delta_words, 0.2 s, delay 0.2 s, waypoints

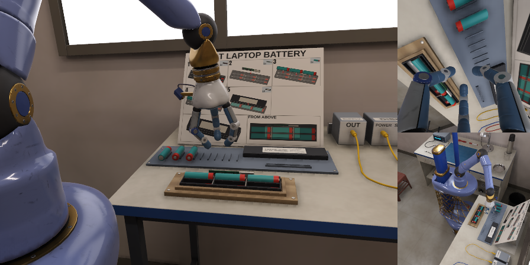R 32 243 688, 12 99 7, 89 -14 43, 38, tips 0 -27 147, 24 13 147, -23 13 147. Base. Camera 315, -2 31 95, 100 5 0

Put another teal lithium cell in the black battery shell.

R left 42 down 7 away 52 tipnear 1 cw 27 tipleft 2 open 1t500500500i500500500m500500500 B500500500
